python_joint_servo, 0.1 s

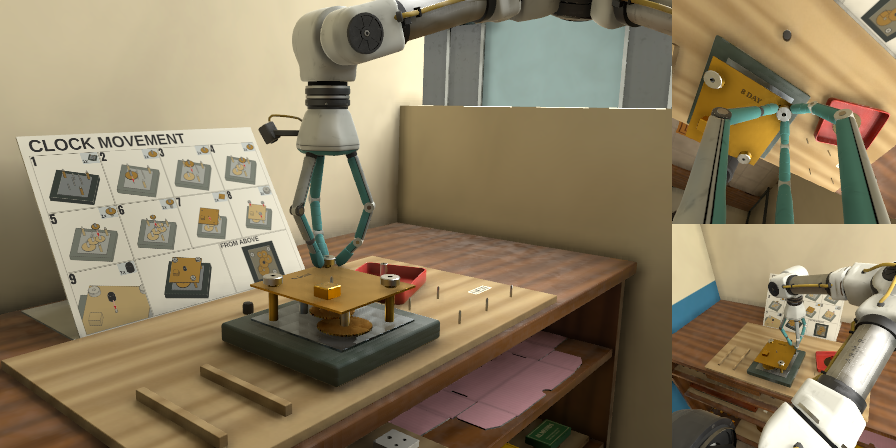R joints 122 25 -114 101 110 -73 157, 609 -54 103, 0 0 -100, 4 -100 0, 20, tips 0 -16 199, 14 10 199, -13 9 199. Torso joints 256. Base. Camera 31 577 320, 65 -73 -20, -75 -67 0
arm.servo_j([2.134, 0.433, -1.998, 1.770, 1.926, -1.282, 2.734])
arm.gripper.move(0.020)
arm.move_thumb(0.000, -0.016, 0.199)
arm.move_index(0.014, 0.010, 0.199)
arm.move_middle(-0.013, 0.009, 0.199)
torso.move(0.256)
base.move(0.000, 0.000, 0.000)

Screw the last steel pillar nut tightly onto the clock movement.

arm.servo_j([2.125, 0.434, -1.988, 1.767, 1.920, -1.289, 2.666])
arm.gripper.move(0.023)
arm.move_thumb(0.000, -0.018, 0.199)
arm.move_index(0.016, 0.011, 0.199)
arm.move_middle(-0.014, 0.010, 0.199)
